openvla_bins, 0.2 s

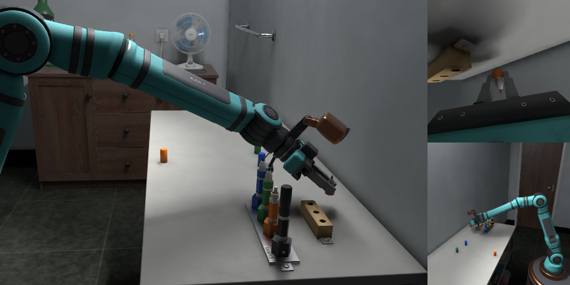R 278 105 1039, 75 66 -3, 30 -30 91, 22. Camera 478, 3 -95 -32

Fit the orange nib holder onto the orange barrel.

105 110 100 130 123 135 37
